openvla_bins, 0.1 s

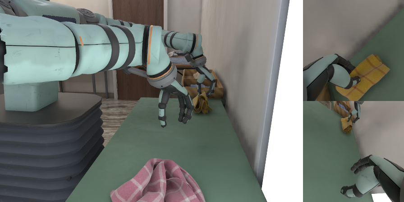R 53 47 558, -3 97 26, 80 -13 59, 46, tips 13 10 104, 18 69 105, 3 69 105. L 198 -25 903, -27 93 25, -95 -29 7, 3, tips 13 -34 103, 18 -49 104, 3 -51 104. Base. Camera 297, -1 -96 -29

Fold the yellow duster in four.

128 128 128 128 128 128 145 128 128 128 128 128 128 128 128 128 127 129 128 130 126 136 0 128 128 128 128 128 128 128 128 128 128 128 128
